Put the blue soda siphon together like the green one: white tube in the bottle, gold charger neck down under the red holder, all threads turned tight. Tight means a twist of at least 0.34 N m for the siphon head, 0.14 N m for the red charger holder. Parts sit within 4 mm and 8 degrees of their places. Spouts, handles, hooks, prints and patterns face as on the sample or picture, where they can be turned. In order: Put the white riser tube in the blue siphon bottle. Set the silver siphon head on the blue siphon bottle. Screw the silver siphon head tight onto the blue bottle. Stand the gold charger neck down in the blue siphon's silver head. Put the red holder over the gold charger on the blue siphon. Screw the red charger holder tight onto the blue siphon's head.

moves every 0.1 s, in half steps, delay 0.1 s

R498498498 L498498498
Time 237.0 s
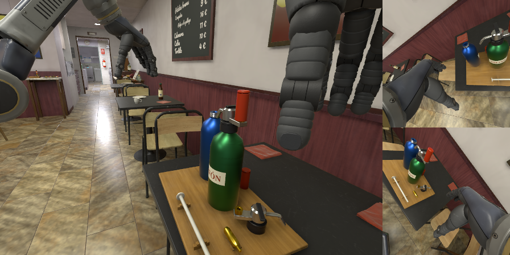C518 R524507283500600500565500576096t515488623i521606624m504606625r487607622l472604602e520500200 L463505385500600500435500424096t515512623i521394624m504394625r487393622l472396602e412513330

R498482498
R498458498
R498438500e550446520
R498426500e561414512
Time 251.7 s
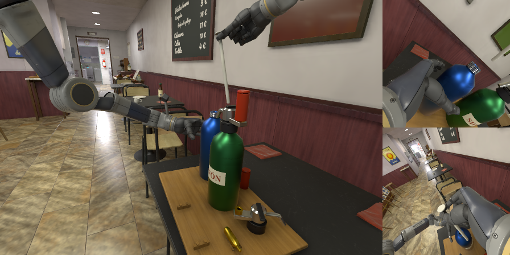C518 R523479403417553517520500598000t517535625i516554626m506545563r490543556l478542551e548472293 L516559409562521424423500437096t515520619i521387620m504387621r487386618l472389598e421520374

R498500498500500500500
hold
hold
hold
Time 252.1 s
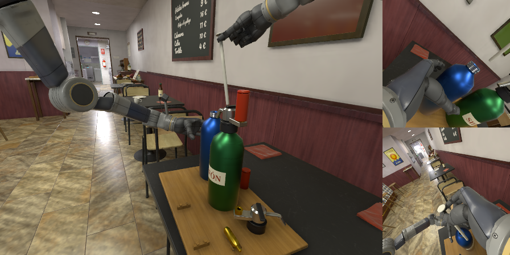C518 R524480402417553516519500598000t517535624i516554626m506545563r490543556l478542551e547473294 L516558408562521424423500437096t515520619i521387620m504387621r487386618l472389598e421520374

Rt500509497
R494498499
hold
R496500499
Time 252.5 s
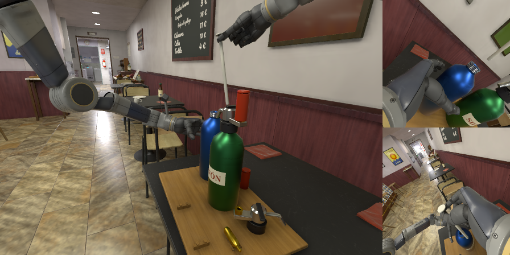C518 R523480402417553516519500598000t516535624i516554626m506545563r490543556l478542551e547473294 L516558408562521424423500437096t515520619i521387620m504387621r487386618l472389598e421520374

hold
hold
R498510500506500509500
R498522502511500518500
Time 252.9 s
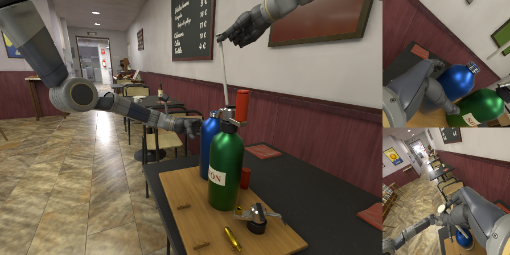C518 R523480403416552517519499598000t516535624i516554626m506545563r490543556l478542551e547473294 L516558408562521424423500437096t515520619i521387620m504387621r487386618l472389598e421520374

R498526502512500522500e482548503
R498524502512500520500
R498520500508500513500
R496514499
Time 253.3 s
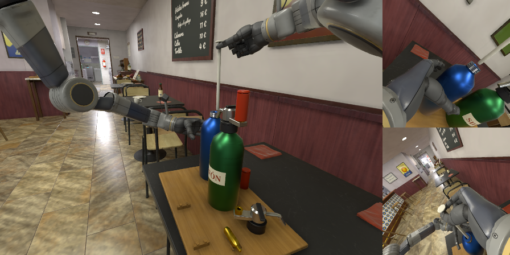C518 R523486403409537520519494598000t516535624i516554626m506545563r490543556l478542551e544483294 L516558409562521424423500437096t515520619i521387620m504387621r487386618l472389598e421520374

R496512499
R498512498
hold
hold
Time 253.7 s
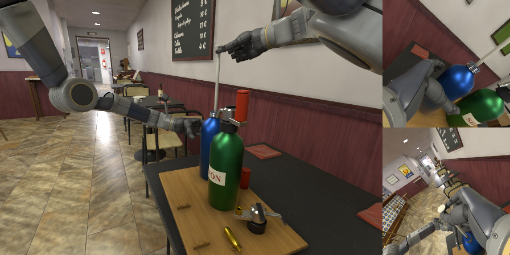C518 R523488403409536521519493598000t516535624i516554626m506545563r490543556l478542551e542486294 L516558408562521424423500437096t515520619i521387620m504387621r487386618l472389598e421520374

hold
R496510499t500509498
R494524499
R496548501
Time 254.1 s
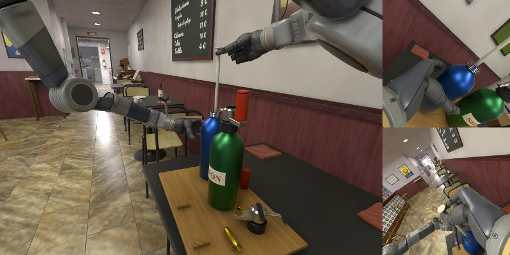C518 R523490403409536521519493598000t516535624i516554626m506545563r490543556l478542551e542487294 L516558408562521424423500437096t515520619i521387620m504387621r487386618l472389598e421520374

R498570500e485526509
R498584498500498500500e483528509
R500588498e478532512
R498590498500500500500e476532514
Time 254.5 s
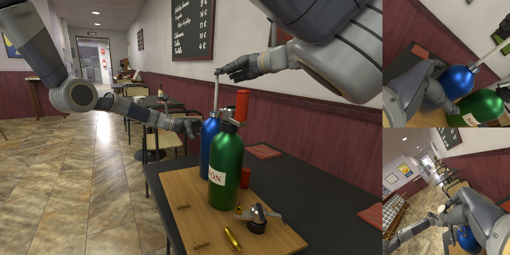C518 R523506404409536520519493598000t516535624i516554626m506545563r490543556l478542551e539493295 L516558409562521424423500437096t515520619i521387620m504387621r487386618l472389598e421521374

R498588498e477528518
R498578498e479522520
R498566498e483516521
R498550498e487510519
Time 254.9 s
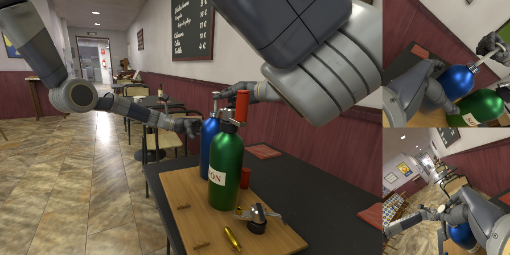C518 R523525403409535520519493598000t516535625i516554626m506545563r490543556l478542551e533499298 L516558408562521424423500437096t515520619i521387620m504387621r487386618l472389598e421521374

R498536498e491506516
R498524498e494502513
R498516498
R498506498
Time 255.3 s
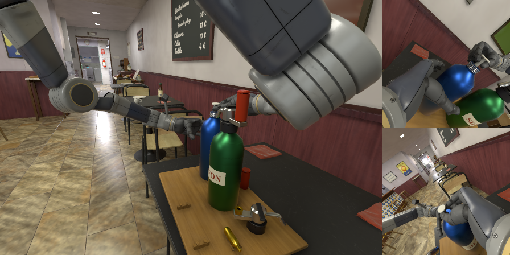C518 R523533403409535520519494598000t516535625i516554626m506545563r490543556l478542551e531501300 L516558408562521424423500437096t515520619i521387620m504387621r487386618l472389598e421521374

R498500498
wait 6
Rt500505499i501496499
R498500498t501500500i500499500
Rt500499500i500501500
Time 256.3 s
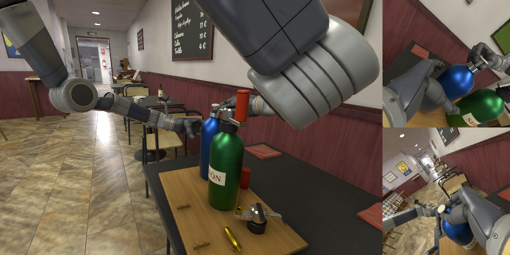C518 R523534403409536520519494598001t516534625i516555626m506545563r490543556l478542551e531502301 L516558409562521424423500437096t515520619i521387620m504387621r487386618l472389598e421520374

Rt500497500i500502500
Rt499496500i499504500
Rt499492499i499510499m500500502r500499502l500499501
Rt499487499i499515499m500497504r500498506l501498505
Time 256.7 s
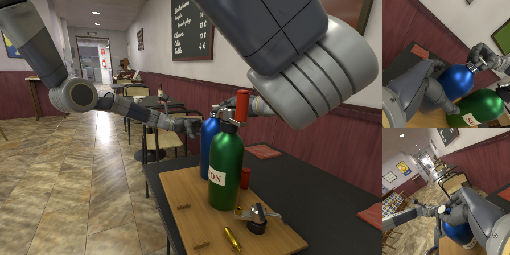C518 R523534403409536520519494598006t516531625i516558626m506545563r490543556l478542551e531502301 L516558409562521424423500437096t515520619i521387620m504387621r487386618l472389598e421520374

Rt499486499m500499505r500498506l500499503
Rt500492500m500499508r500497504l501498503
Rt500500501r500500504l501498503
Rm500500505
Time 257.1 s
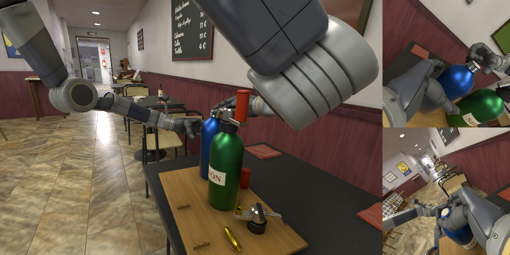C518 R523534403409536520519494598025t515518624i515572625m506543570r490539562l479539555e531502301 L516558409562521424423500437096t515520619i521387620m504387621r487386618l472389598e421520374

Rt500503500r500501503l500500502
Rm500500502l500500502
hold
Rl500500501
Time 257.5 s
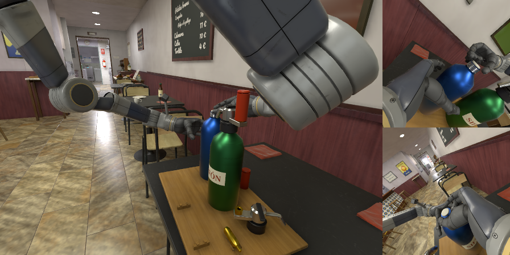C518 R523534403409536520519494598022t515521624i515572625m506543574r490540565l479538559e531502301 L516558409562521424423500437096t515520619i521387620m504387621r487386618l472389598e421520374

hold
hold
hold
hold
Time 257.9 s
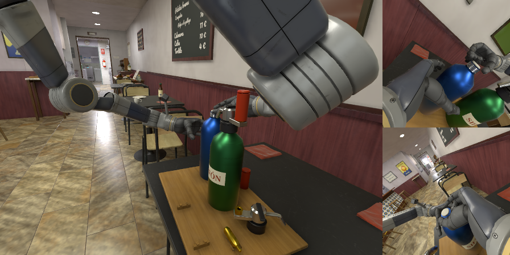C518 R523534403409536520519494598022t515521624i515572625m506543574r490540566l479538559e531502301 L516558409562521424423500437096t515520619i521387620m504387621r487386618l472389598e421520374

hold
hold
hold
hold
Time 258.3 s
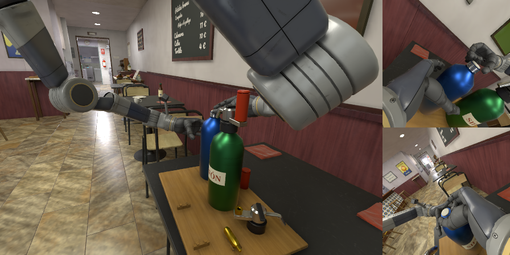C518 R523534403409536520519494598022t515521624i515572625m506543574r490540566l479538559e531502301 L516558409562521424423500437096t515520619i521387620m504387621r487386618l472389598e421520374

hold
hold
hold
hold
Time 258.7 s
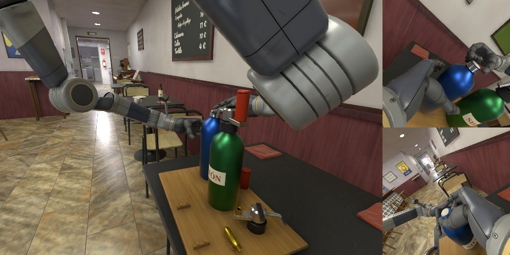C518 R523534403409536520519494598022t515521624i515572625m506543574r490540566l479538559e531502301 L516558409562521424423500437096t515520619i521387620m504387621r487386618l472389598e421520374

hold
hold
hold
hold
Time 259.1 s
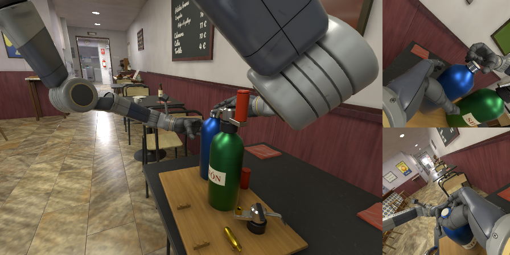C518 R523534403409536520519494598022t515521624i515572625m506543574r490540566l479538559e531502301 L516558409562521424423500437096t515520619i521387620m504387621r487386618l472389598e421520374

hold
hold
hold
R510472496
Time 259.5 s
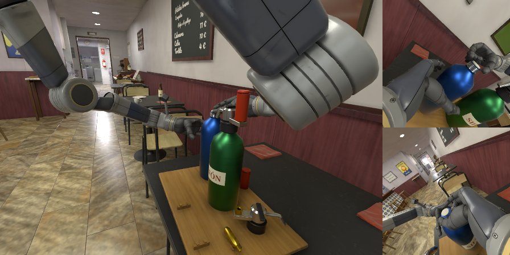C518 R523534403409536520519494598022t515521624i515572625m506543574r490540566l479538559e531502301 L516558409562521424423500437096t515520619i521387620m504387621r487386618l472389598e421520374

R519444491500498500500
R513436481499486492500
R497438472498472486500t500495500i500505500
R488442464497466482500t500491500i500509500e532450507
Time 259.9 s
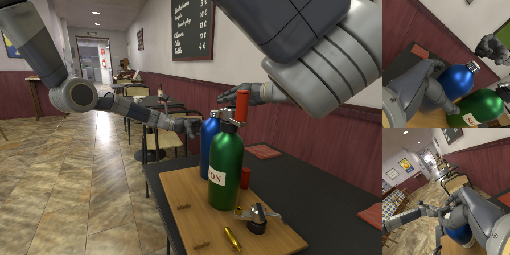C518 R526523400409539513511494599022t515521624i515573625m506543574r490540566l479538559e534498300 L516558408562521424423500437096t515520619i521387620m504387621r487386618l472389598e421520374

R484446456499466482500e531452501
R485448450501466482500
R486452446501466482500
R490458443503468481500
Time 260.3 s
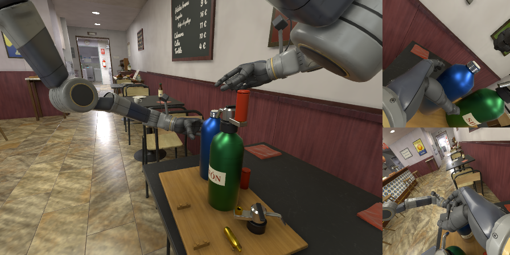C518 R524513391414550492488494599034t515513624i515581625m506543574r490540566l479538559e541488299 L516558409562521424423500437096t515520619i521387620m504387621r487386618l472389598e421521374

R494462440503468483500
R498466440505468483500
R500470439507466483500e514466489
R505476436507466483500
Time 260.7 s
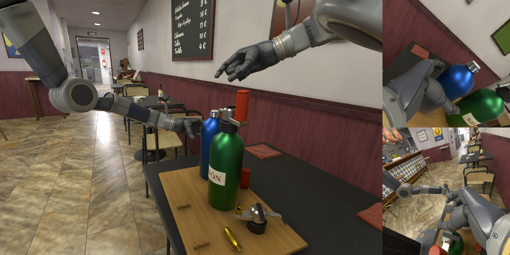C518 R524505376428564472460495592035t515512624i515581625m506543574r490540566l479538559e544482296 L516558408562521424423500437096t515520619i521387620m504387621r487386618l472389598e421521374

R507482436507468483500
R511486437509468484500
R513492437511466484500
R518500438512468486500e509478480
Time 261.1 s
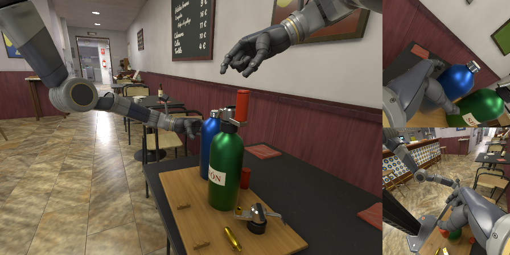C518 R527502361446575461438496578035t515512624i515581625m506543574r490540566l479538559e547477291 L516558408562521424423500437096t515520619i521387620m504387621r487386618l472389598e421520374

R520504440512468486500e512462474
R522510441512468486500e512456474
R523518443514466487500e510454474
R525526447514468489500e508456478
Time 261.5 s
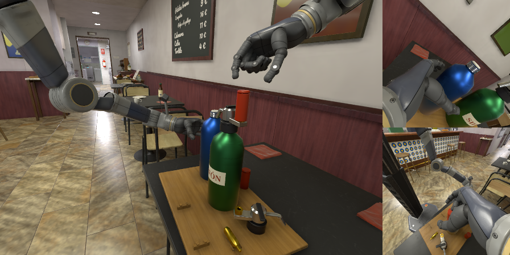C518 R533504347465584458420497560035t515512624i515581625m506543574r490540566l479538559e549470285 L516558408562521424423500437096t515520619i521387620m504387621r487386618l472389598e421520374

R526530451514468489500e505464481
R525536457517466491500e502476486
R526542461517466493500e500482490
R524550465517468493500e502496498
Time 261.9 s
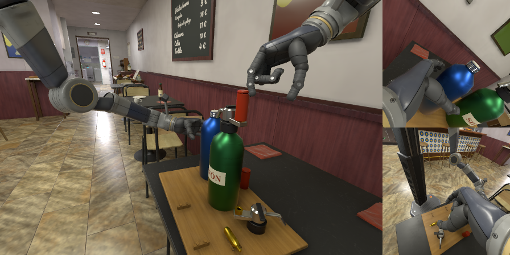C518 R540512337481591462407496537035t515512624i515581625m506543574r490540566l479538559e550462279 L516558408562521424423500437096t515520619i521387620m504387621r487386618l472389598e421521374

R523554472517468493500e500512500
R521558478515466495500e496522503
R518562485515466495500e498522511
R513566492516466497500
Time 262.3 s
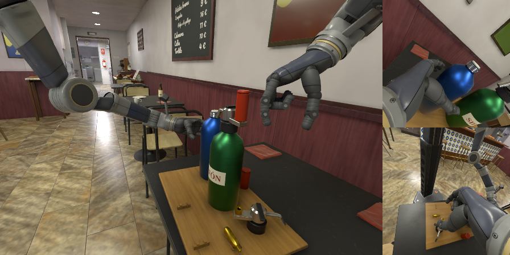C518 R546525332493595470401497512035t515512624i515581625m506543574r490540566l479538559e550463278 L516558408562521424423500437096t515520619i521387620m504387621r487386618l472389598e421521374

R510570496516466497500
R507572503516466499500
R501572508516464499500e495530529
R498574514514464502500e494526538
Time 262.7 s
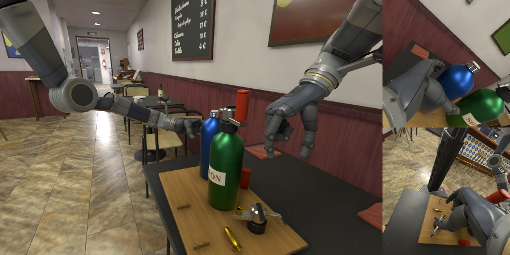C518 R549541332500598482401498486035t515512624i515581625m506543574r490540566l479538559e549470281 L516558408562521424423500437096t515520619i521387620m504387621r487386618l472389598e421520374

R493574519514466502500e493530544
R488574524514466502500
R487574529513464502500
R483570529511466504500
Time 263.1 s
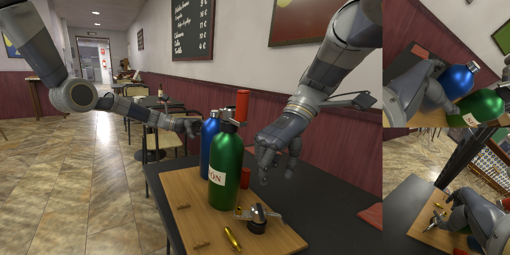C518 R548559337502600493409499460035t515512624i515581625m506543574r490540566l479538559e547477289 L516558408562521424423500437096t515520619i521387620m504387621r487386618l472389598e421521374

R482560527511470504500
R487546519508478501500
R489530508504486501500
R494514501502492500500
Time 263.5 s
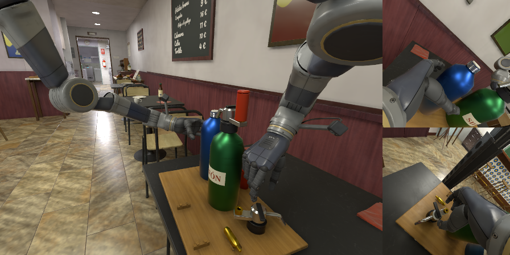C518 R545571343500600499419500442035t515512624i515581625m506543574r490540566l479538559e543484299 L516558409562521424423500437096t515520619i521387620m504387621r487386618l472389598e421521374

R498502500
hold
hold
R496518503500502502500e493506517
R497540505e483516529
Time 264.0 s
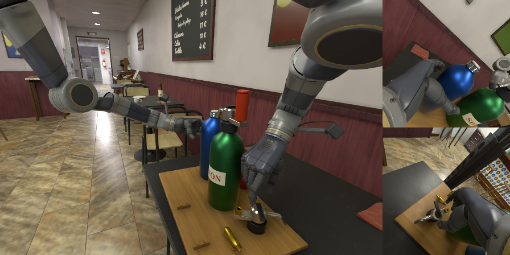C518 R545573343500600500420500440035t515512624i515581625m506543574r490540566l479538559e542485300 L516558408562521424423500437096t515520619i521387620m504387621r487386618l472389598e421521374

R496546503e479522530
R496540501t500506500i500496500e478522526
R498532498i500495500e481516522
R498522498t500506500i500495500
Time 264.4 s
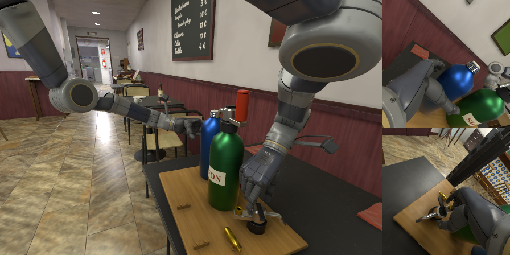C518 R545582344499600500420499441034t515513624i515580625m506543574r490540566l479538559e538490306 L516558409562521424423500437096t515520619i521387620m504387621r487386618l472389598e421521374

R496510499t500504500i500495500
Rt500503500i500496500
Rt500503500i500496500
Rt500504500i500496500
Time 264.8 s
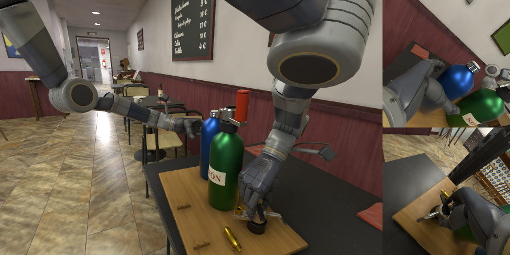C518 R545585344499600500420499441024t515520624i515574625m506543574r490540566l479538559e536491308 L516558408562521424423500437096t515520619i521387620m504387621r487386618l472389598e421521374

Rt500504500i500496500
Rt500499500i500501500
R498498498t501506499i501494499m500500499l500501500
Rt501512497i502488497m500500497r500500497l501501498
Rt501517496i502483496
Rm500500497r500500497l501500497
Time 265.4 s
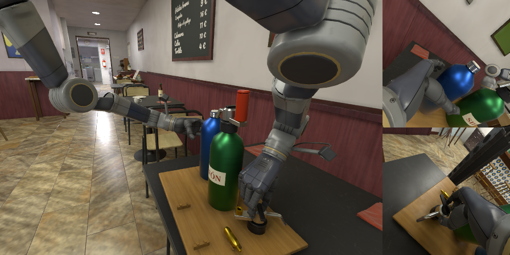C518 R545585344499600500420499441019t515523624i516570625m507543572r490540564l479539558e537491308 L516558409562521424423500437096t515520619i521387620m504387621r487386618l472389598e421521374

R498492498t501516496m500500497r500500497
R502470498500504500500m500500497l500500498
R510442496500510500500i502484496m500500497r500500497l500500498
R525416494500520500500m500500497l500500498
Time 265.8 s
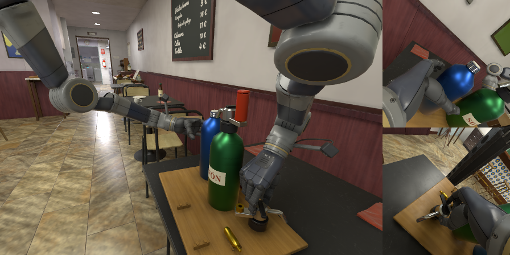C518 R545581343499600500418499443019t515523624i515570625m507543569r491540561l479539555e538490306 L516558409562521424423500437096t515520619i521387620m504387621r487386618l472389598e421521374

R537402493500530500500m500500497r499500497l500501498e532454460
R542398497500536500500e529450467
R539400503500536500500m500500497r500501498l500501498e522456474
R534402510500538500500e517460481
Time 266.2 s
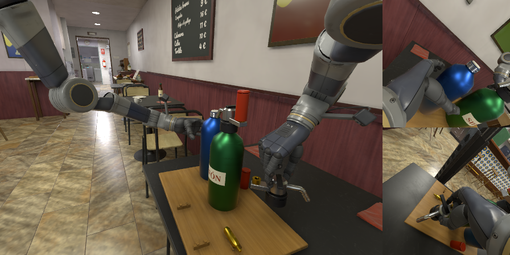C518 R554560343500600500407500463019t515523624i516570625m507543565r490540558l479540553e545480296 L516558408562521424423500437096t515520619i521387620m504387621r487386618l472389598e421521374

R527404516500538500500e513464483
R518410523500538500500m500501499r499501499l500501499e510468488
R511414529500538500500e509468492
R504418536500538500500e508468499
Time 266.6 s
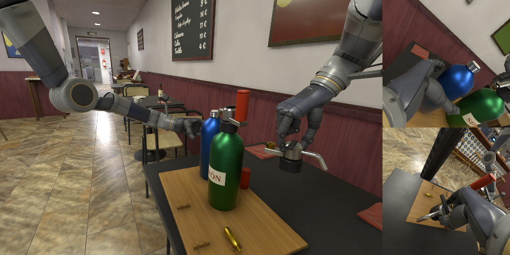C518 R560540347500600500400500492019t515523624i516570625m507544563r490542557l478541551e548472291 L516558408562521424423500437096t515520619i521387620m504387621r487386618l472389598e421520374

R497424541500536500500m500501500r500502499e506470501
R489428544500536500500e504476499
R484432549500538500500e505476503
R477438555500538500500
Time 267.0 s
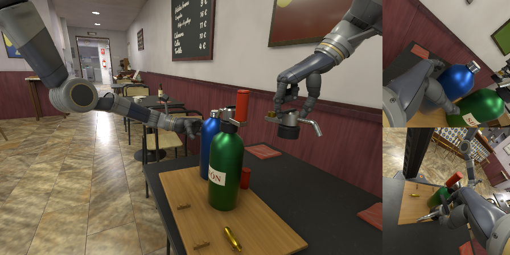C518 R560524357500600500402500520019t515523624i516570625m507545563r490543556l478542551e550466290 L516558408562521424423500437096t515520619i521387620m504387621r487386618l472389598e421521374

R468444558500538500500
R462452561500538500500
R456458564500538500500e502482512
R451464567502538500500 Le503496506
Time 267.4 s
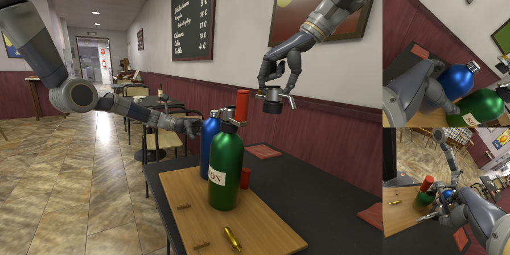C518 R553512370499600499412500548020t515523624i516570625m507545563r490543556l478542551e550462290 L516558408562521424423500437096t515520619i521387620m504387621r487386618l472389598e421521374

R447470568502538500500
R443478569500538500500
R439486568500538500500
R438494564502538500500e498488523
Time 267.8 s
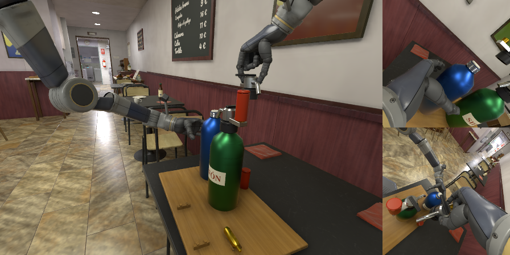C518 R542507386500600499430500571020t515523624i516570625m507545563r490543556l478542551e550458293 L516558408562521424423500437096t515520619i521387620m504387621r487386618l472389598e421520374

R437502560502538500500e497484529
R440512553500538500500e496482533
R445520546500538500500e493482532
R456528536500538500500e495484527
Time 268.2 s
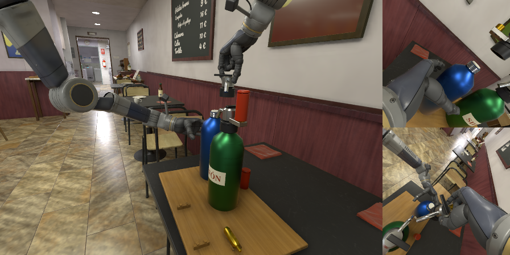C518 R529509399500600499453500588019t515523624i516570625m507545563r490543556l478542551e549454299 L516558409562521424423500437096t515520619i521387620m504387621r487386618l472389598e421521374

R466534524502534500500e494484525
R478536512502524500500
R488530502502516500500
R495516497
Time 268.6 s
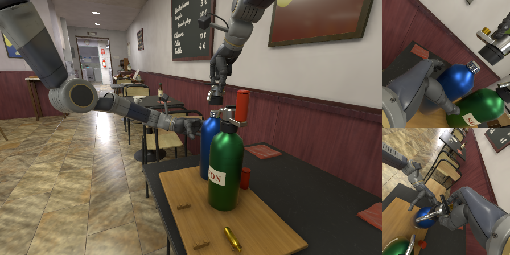C518 R522517404500600500473500596019t515523624i516570625m507545563r490543556l478542551e548451304 L516558409562521424423500437096t515520619i521387620m504387621r487386618l472389598e421521374

R500504498500502500500
Rt502516497
R498496498
hold
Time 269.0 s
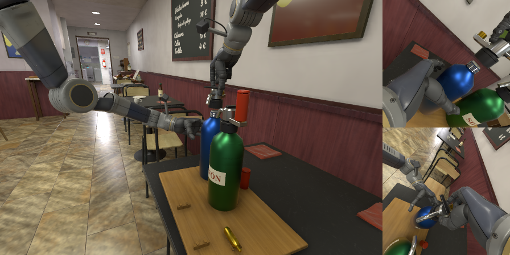C518 R522519404500600500475500597020t515523624i516570625m507545563r490543556l478542551e548452305 L516558408562521424423500437096t515520619i521387620m504387621r487386618l472389598e421521374

R498500498502502500500
R497504496
R497508496502502500500
R499508496504500497500
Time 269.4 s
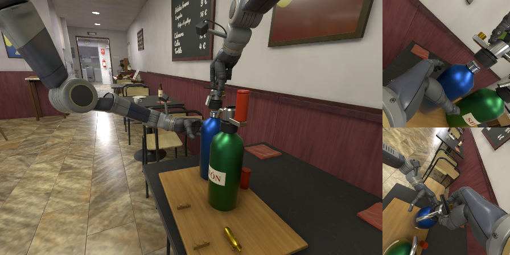C518 R522520404500600501476499597020t516523624i516570625m507545563r490543556l478542551e548452304 L516558409562521424423500437096t515520619i521387620m504387621r487386618l472389598e421521374

R499508496
R498508498500500500500
R498512498
R496514499
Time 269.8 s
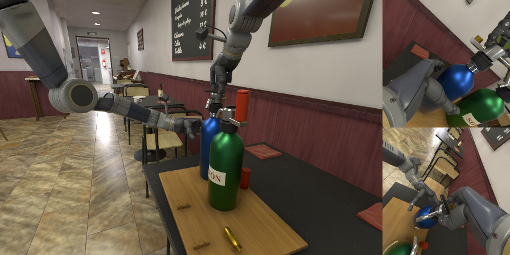C518 R523522403500600502476498597020t516523624i516570625m507545563r490543556l478542551e549453304 L516558409562521424423500437096t515520619i521387620m504387621r487386618l472389598e421521374

R498510498
R498506498500504500500
R498502498500516500500e498482511
R497502496500526500500
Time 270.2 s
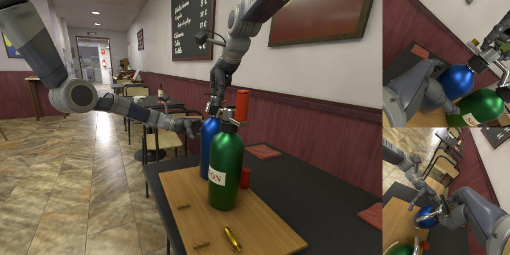C518 R523524404500600502479498598019t515523624i516570625m507545563r490543556l478542551e548455304 L516558408562521424423500437096t515520619i521387620m504387621r487386618l472389598e421521374

R498502498502520500500
hold
R498500498
Rt505516496
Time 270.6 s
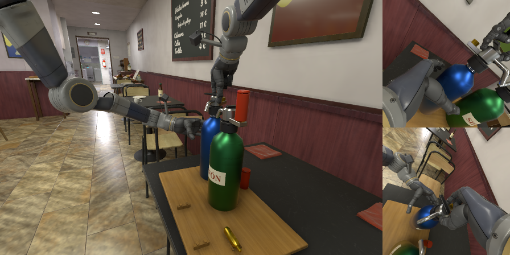C518 R523524403501600503490497599019t514523624i516570625m507545563r490543556l478542551e548450305 L516558408562521424423500437096t515520619i521387620m504387621r487386618l472389598e421521374

R498502498t504512497i501488497
R498502498500504500500t501504499i500496499
R498502498500506500500t499499500i500501500
Rt500498500i500502500
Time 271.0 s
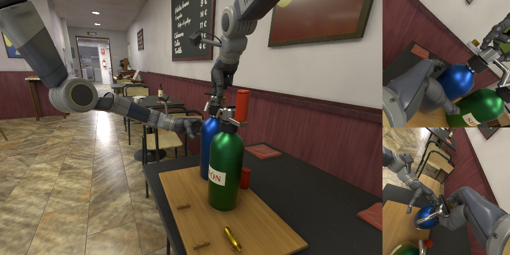C518 R523525403500600503492497600020t514523624i516571625m507545563r490543556l478542551e548450305 L516558409562521424423500437096t515520619i521387620m504387621r487386618l472389598e421521374

Rt500497500i500503500e497496509
R498498498t500496500i500504500
R498490498t501491500i500508500m500499505r500498504l500498504
R496476499m500499506l500499503
